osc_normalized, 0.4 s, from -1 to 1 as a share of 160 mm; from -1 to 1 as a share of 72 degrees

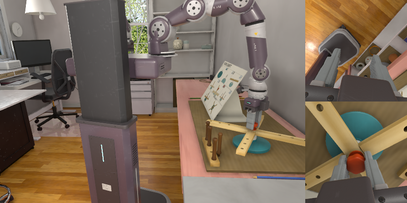R 53 -582 105, 0 1 -100, -80 60 0, 31. L 442 189 313, 0 0 -100, 64 -76 0, 56. Base. Camera -829 -474 472, 89 34 -30, 35 -94 -4

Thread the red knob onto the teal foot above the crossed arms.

[-0.001, 0.004, -0.002, -0.001, 0.001, -0.627, 0.46, 0.000, 0.000, 0.000, 0.000, 0.000, 0.000, -0.19, 0.000, 0.000, 0.000]
